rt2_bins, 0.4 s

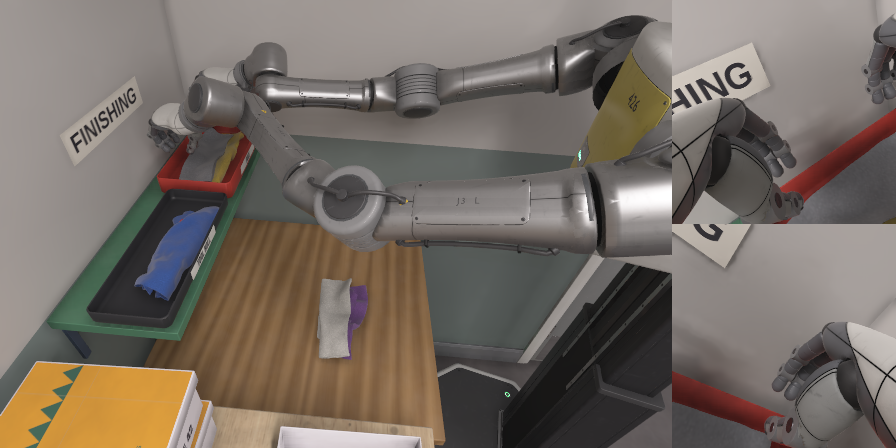R 969 -125 433, 42 1 -91, 91 0 42, 25, tips 15 30 134, 25 72 135, 7 72 135, -12 72 131. L 927 33 431, 27 -27 -93, -96 -3 -27, 25, tips 15 -30 134, 25 -71 135, 6 -71 135, -11 -72 131. Base. Camera 363 647 885, 22 -71 -66, -94 -33 4

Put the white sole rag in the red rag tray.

0 111 127 137 120 153 124 187 128 127 128 128 128 128 128 129 128 128 129 128 112 128 136 123 137 125 189 128 128 128 128 127 128 128 128 128 128 127 128 128 128 128
